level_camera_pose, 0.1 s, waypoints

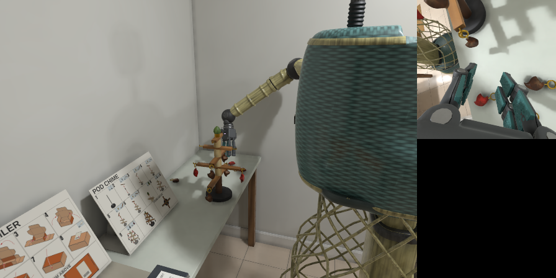R 96 671 1651, -4 87 -48, -51 40 76, 47. Base. Camera 803, -1 33 94, 100 4 0
R524668663496587452449540576047 B500500500

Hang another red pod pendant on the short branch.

R527675678508596471490529595047
